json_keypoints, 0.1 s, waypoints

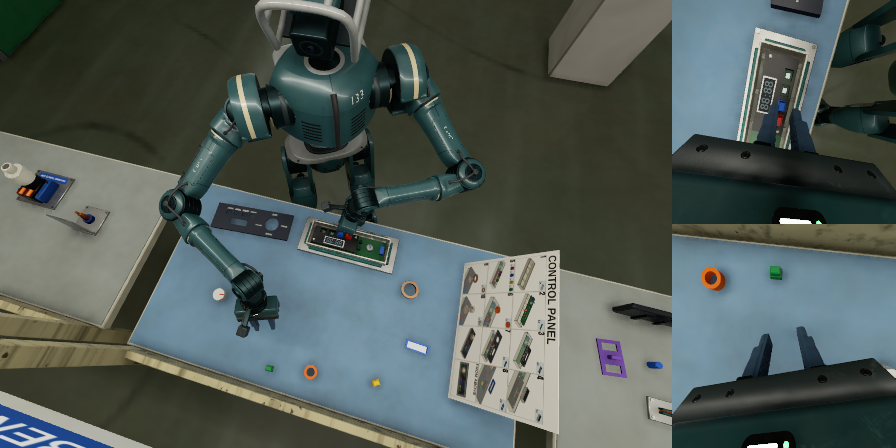R 557 -323 913, 37 -7 -93, -16 -99 1, 36. L 312 -31 940, -14 -28 -95, -88 48 -1, 18. Base. Camera 698 -118 1873, -39 7 -92, 23 97 -2
{"right": {"points": [513.0, -315.1, 1024.8, 561.5, -295.8, 913.2, 552.7, -350.8, 913.8]}, "left": {"points": [328.9, 2.2, 1053.7, 295.6, -22.1, 939.5, 328.6, -40.2, 939.9]}, "base": [0.0, 0.0, 0.000]}

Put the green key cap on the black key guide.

{"right": {"points": [604.8, -315.1, 1010.4, 658.8, -311.4, 899.7, 635.1, -361.8, 900.4]}, "left": {"points": [329.6, 1.9, 1052.9, 296.2, -22.3, 938.6, 329.2, -40.5, 939.0]}}
